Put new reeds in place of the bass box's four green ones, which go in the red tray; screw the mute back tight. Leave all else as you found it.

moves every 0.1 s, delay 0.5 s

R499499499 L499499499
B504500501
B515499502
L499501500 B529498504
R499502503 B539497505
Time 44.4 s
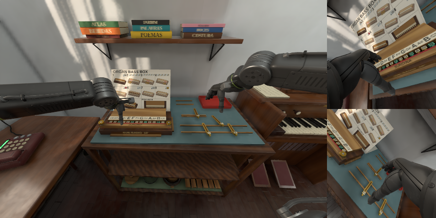C537 R555567349500600500477500597080t513490603i518589604m503590605r489590602l476588586e612518270 L451584349500600500523500403081t513510603i518411604m503410605r489410602l476412586e400528276 E486537

R499502504 B543496506
B541496506
B533497505
B521499503
hold
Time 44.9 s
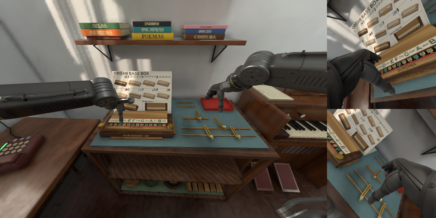C537 R554566349500600500476500597080t513490603i518589604m503590605r489590602l476588586e611518270 L451584350500600500523500403081t513510603i518411604m503410605r489410602l476412586e400529276 E486537

hold
L500498497
hold
hold
hold
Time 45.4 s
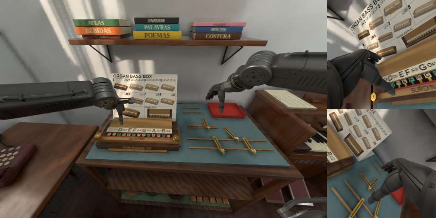C537 R555567348500600500477500597080t513490603i518589604m503590605r489590602l476588586e612518268 L451584348500600499523499403081t513510603i518411604m503410605r489410602l476412586e400528274 E486537

hold
hold
E496501
E480505
E463510
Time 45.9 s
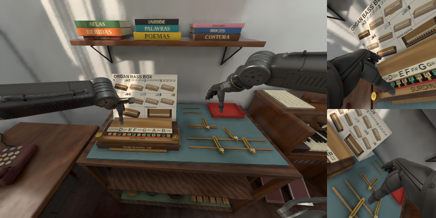C537 R554567349500600500476500597080t513490603i518589604m503590605r489590602l476588586e611518270 L451584349500600500523500403081t513510603i518411604m503410605r489410602l476412586e400528276 E486537

E457512
E468509
hold
hold
hold
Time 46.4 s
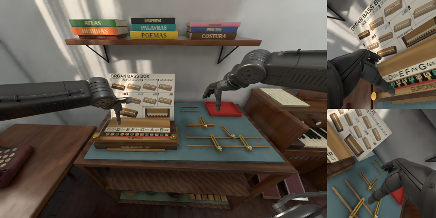C538 R549566351500600500472500596080t513490603i518589604m503590605r489590602l476588586e610518275 L446584347500600500527500404081t513510603i518411604m503410605r489410602l476412586e398528272 E484538

hold
hold
hold
hold
Lr500502500
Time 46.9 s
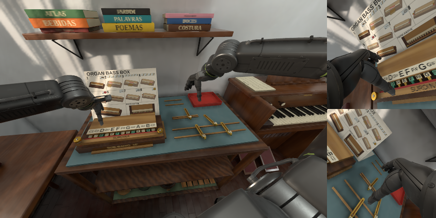C540 R533566357500600500460500592080t513490603i518589604m503590605r489590602l476588586e603517290 L431583339500600500540500408081t513510603i518411604m503410605r489410602l476412586e393527258 E476540

Li501500500m501500500r500521501l501508504
Li502500500r501546487l503534504
Lm502500500r502549465l506552486
Lr502531455l505542464
Lr501510469l502519464
Ll500502478
Lr500500496l500500494
Ll501500498
Rr500498500 Ll501500498
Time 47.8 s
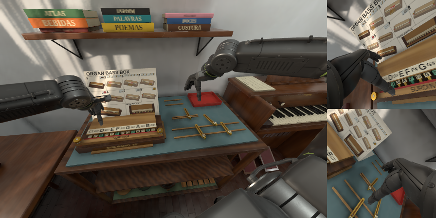C540 R533566357500600500460500592080t513490603i518589604m503590605r489590602l476588586e603517290 L431583339500600500540500408081t513510603i519411604m505410605r490456588l479449589e393527258 E476540

Ri501500500m501500500r500479500l501492504
Ri502500500r501454487l503466504 Ll500500499
Rm502500500r502451465l506448486
Rr502469455l505457463
Rr501491471l502481464
Rr500499488l500499480
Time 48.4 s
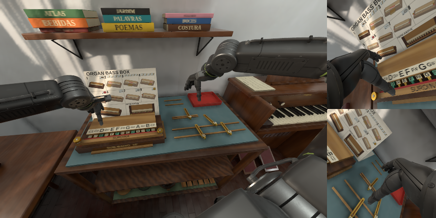C540 R533566357500600500460500592080t513490603i518589604m503590605r489589602l476588586e603517290 L431583339500600500540500408081t513511603i520411604m505410605r492466556l482467551e393527258 E476540

Rr500500496l500500495
Rr500500498l501500498
R501500499500501501500r500500498
R505501499499503502500r500500499l500501498
R510502499498506505500l500500499
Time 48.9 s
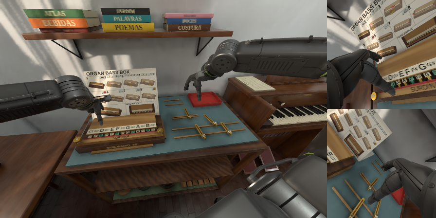C540 R533566357500600500460500592080t513490603i520589604m505590605r491534560l482532558e603517290 L431583339500600500540500408081t513511603i520411604m505410605r492466555l482467550e393527258 E476540

R514504499496509507500l500500499e511512494
R517508498494512510500e514517493
R518512497492515513500e516523492
R517517496490517516500
R512522495488517518500
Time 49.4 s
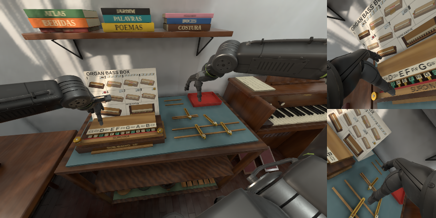C540 R534566357498600499462500592080t513489603i520589604m505590605r491534555l482533551e603518290 L431583339500600500540500408081t513511603i520411604m506410605r492466555l482467550e393527258 E476540

R504526493486516520500e515543499
R492529491484515521500e510548506
R478530489481513521500e506555513
R464530486479510520500e497555522
R449528482478506519500e488554529 Le500502501
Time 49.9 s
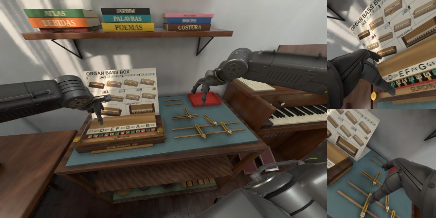C540 R540570356481598492479504598080t513489603i520589604m505590605r491534555l482533551e610527286 L431583339500600500540500408081t513511603i520411604m506410605r492466555l482467550e393527258 E476540

R436523478478502516500e479549537
R424516472479498512500e469540544
R419511466481494507500e458526550
R418507460483492502500e452512551
R423505455486491495500e446496551
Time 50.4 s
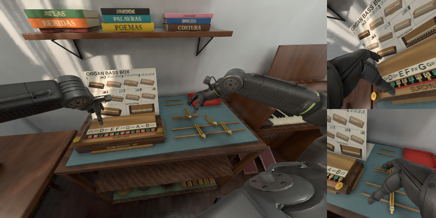C540 R534583353447581476496526596080t513489603i520589604m505590605r491534555l482533551e614548289 L431583339500600500540500408081t513511603i520411604m506410605r492466555l482467550e393527258 E476540

R432504452491491489500e441480548
R445506454496493484500e440467542
R459508459501495480500e441456533
R473511468506498476500e442447524
R487512479511501474500e445439514
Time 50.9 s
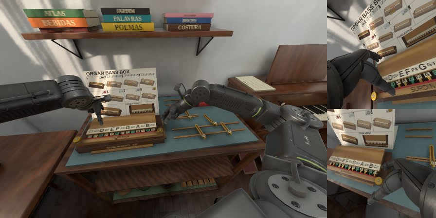C540 R497590337437559449486556581080t513489603i520589604m505590605r491534555l482533551e600564308 L431583339500600500540500408081t513511603i520411604m506410605r492466555l482467550e393528258 E476540

R500513492515505474500e450437503
R510508504518508475500e456436494
R518503513521510477500e461438487
R523498521522512479500e465442481
R526493526522513482500e470448478
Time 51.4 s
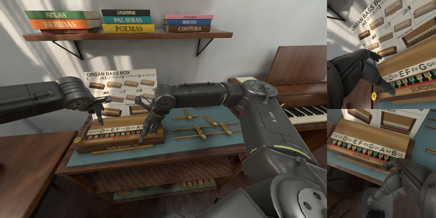C540 R477595319461572443497561579080t513489603i520589604m506590605r491534555l482533551e574550326 L431584339500600500540500408081t513511603i520411604m506410605r492466555l482467550e393528258 E476540

R527489527521512484500e475455476
R525486525519511487500e480463477
R522485521516510490500e484471479
R518486516513508493500e488479484
R512490511509505495500e491486489
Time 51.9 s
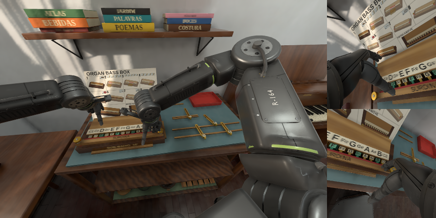C540 R484598324485594471527532591080t513489603i520589604m506590605r491534555l482533551e555522324 L431583339500600500540500408081t513511603i520411604m506410605r492466555l482467550e394528258 E476540

R507494506505503497500e494493494
hold
hold
hold
hold
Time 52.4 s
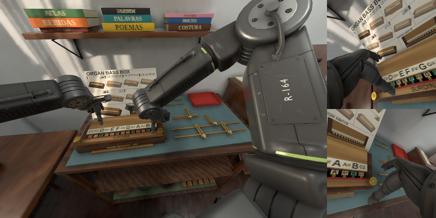C540 R495592336498600497545503589080t513489603i520589604m506590605r491534555l482533551e548506314 L431583339500600500540500408081t513511603i520411604m506410605r492466555l482467550e394528258 E476540

hold
R501500498
hold
hold
R500499498
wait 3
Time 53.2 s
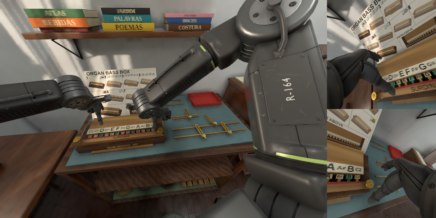C540 R496591337500600500546500589080t513489603i520589604m506590605r491534555l482533551e546504312 L431583339500600500540500408081t513511603i520411604m506410605r492466555l482467550e394528258 E476540

Rt500505501i500492501m500494500e497498499 L495501496500505500500t500495501i500508501m500506500
Rt500511501i500486501m500489500 L487503492500511500500t500489501i500514501m500511500
R500500499500499500500t500511501i500487500m500488500e496496497 L476506486500520500500t500489501i500513500m500512500
Rt500512500i500490500m500488500 L466509481500529500500t500488500i500510500m500512500
Rt500505500i500495500m500495500 L457512476500537500500t500495500m500505500
Rt500505500m500495500 L452513473500542500500t500495500m500505500
Rt500506500i500497500l500500499 L453512474501541500500t500494500i500503500
Rt501520498i500491499m500491498r500500498l500500498 L459510477501536499500t501481498i500509499m500509498r500500498l500499498e485522469
